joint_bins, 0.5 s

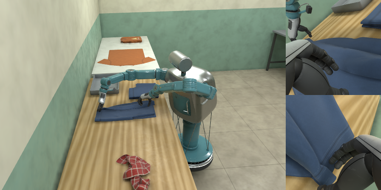R joints 110 43 -84 56 89 -62 -47, 749 -373 33, 19 -36 -91, 63 76 -17, 47, tips 15 16 124, 21 78 125, 4 78 125. L joints 141 9 -114 109 83 -26 61, 468 -125 67, -9 -20 -98, -57 82 -11, 41, tips 15 -19 125, 21 -73 125, 4 -75 125. Torso joints 109. Base. Camera 1515 1158 1018, -55 -69 -46, -77 63 -2

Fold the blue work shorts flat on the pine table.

128 128 128 128 128 128 128 125 128 128 128 128 128 128 128 128 128 119 142 132 133 155 147 53 111 128 129 128 128 126 128 128 128 128 128 128 128 128
